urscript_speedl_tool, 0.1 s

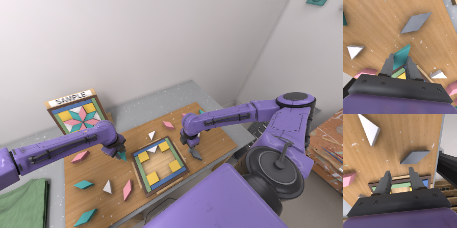R 87 643 307, 0 100 -1, 50 0 -87, 48. L -260 634 262, -1 100 0, 40 0 91, 33. Base. Camera 719, 0 77 64, 100 0 0

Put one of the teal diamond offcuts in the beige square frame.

speedl(in_tool([0.206, -0.091, 0.011, 0.00, 0.00, 0.00]), a=5) # right
rq_move(125) # right
speedl(in_tool([-0.207, 0.085, -0.002, 0.02, -0.02, -0.18]), a=5) # left
rq_move(255) # left
set_base([0.000, 0.000, 0.00])
